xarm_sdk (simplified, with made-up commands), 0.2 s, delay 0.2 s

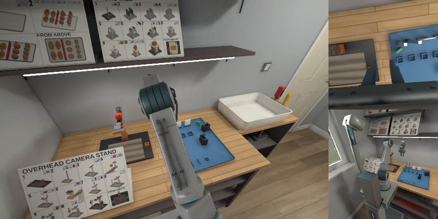R 694 -14 259, 14 -1 -99, -7 -100 0, 26. Base. Camera 7 124 775, 77 -24 -59, -30 -96 0
arm.set_servo_cartesian([694.4, -13.9, 259.4, -179.9, -8.2, -3.8])
arm.set_gripper_position(203)
base.move(0.0, 0.0, 0.0)

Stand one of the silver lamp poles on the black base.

arm.set_servo_cartesian([720.0, -93.1, 199.7, -179.7, -0.4, 0.0])
base.move(-0.1, 0.0, 0.0)
